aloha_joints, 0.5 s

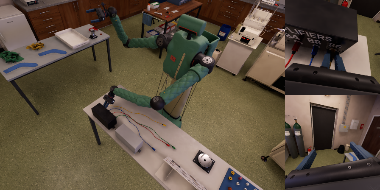R joints 13 61 41 123 -132 71 0, 602 -719 722, 96 -26 -7, -22 -92 33, 110. L joints 73 -2 -105 75 -150 76 102, 837 -264 49, 69 8 -72, 11 -99 0, 14. Torso joints 848. Base. Camera 1249 609 1326, -49 -44 -75, -73 67 8
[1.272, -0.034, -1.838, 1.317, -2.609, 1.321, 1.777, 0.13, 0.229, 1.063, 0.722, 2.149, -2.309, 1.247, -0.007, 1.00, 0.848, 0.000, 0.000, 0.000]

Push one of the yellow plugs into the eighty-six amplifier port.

[1.288, -0.002, -1.831, 1.396, -2.608, 1.363, 1.794, 0.33, 0.212, 1.042, 0.696, 2.213, -2.286, 1.265, 0.006, 0.47, 0.848, 0.000, 0.000, -0.001]
